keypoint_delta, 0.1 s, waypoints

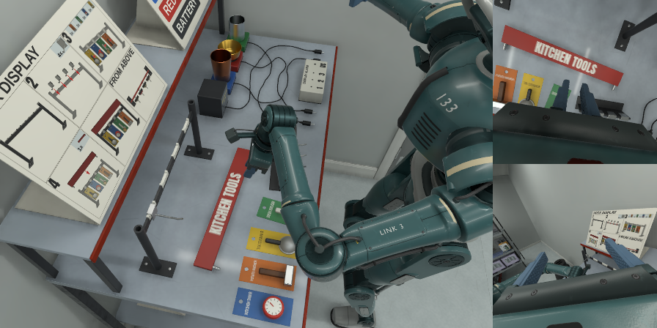R 160 384 687, -75 7 -65, -66 0 76, 110. L 10 807 561, -30 95 4, 13 0 99, 22. Base. Camera 954, 0 81 58, 100 0 0

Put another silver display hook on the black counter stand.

R500500500 L574532554496498500498498499 B500500500
